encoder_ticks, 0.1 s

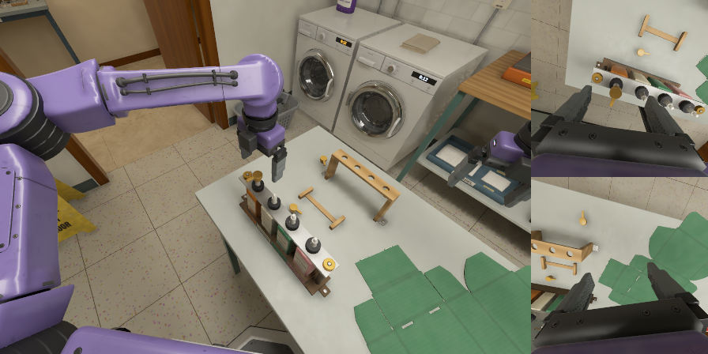R joints 157 66 28 102 79 106 11, 466 -400 258, 0 0 -100, -37 -93 -1, 94. L joints 117 27 73 95 -36 -101 -123, 492 70 237, 0 0 -100, -60 -80 0, 94. Torso joints 800. Base. Camera 124 11 650, 62 8 -78, 13 -99 0
3833,2796,2367,3213,2944,3257,2169,94,3376,2360,2873,3131,1643,899,649,94,800,0,0,2048

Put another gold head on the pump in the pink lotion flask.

3833,2796,2367,3213,2944,3257,2168,94,3424,2274,2816,3068,1690,950,927,94,800,0,0,2048
